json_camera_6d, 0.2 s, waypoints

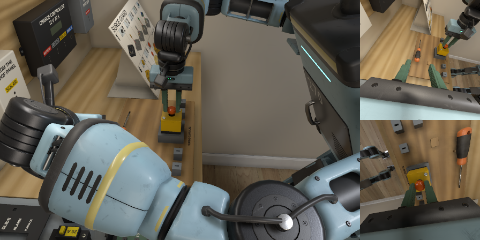R -24 -37 784, -2 78 63, -100 -6 4, 24. L -183 9 556, 3 -3 100, 100 5 -3, 46. Base. Camera 578, 2 -79 -62
{"right": {"position": [-0.024, -0.037, 0.784], "rotation": [-0.064, 0.624, -0.779, -0.998, -0.058, 0.036], "gripper": 0.024}, "left": {"position": [-0.183, 0.009, 0.556], "rotation": [0.046, -0.999, -0.028, 0.998, 0.046, -0.033], "gripper": 0.046}, "base": [0.000, 0.000, 0.000]}

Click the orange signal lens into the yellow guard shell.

{"right": {"position": [-0.024, -0.036, 0.785], "rotation": [-0.065, 0.624, -0.779, -0.998, -0.058, 0.036], "gripper": 0.000}, "left": {"position": [-0.183, 0.009, 0.556], "rotation": [0.046, -0.999, -0.029, 0.998, 0.046, -0.033], "gripper": 0.046}, "base": [0.000, 0.000, 0.000]}
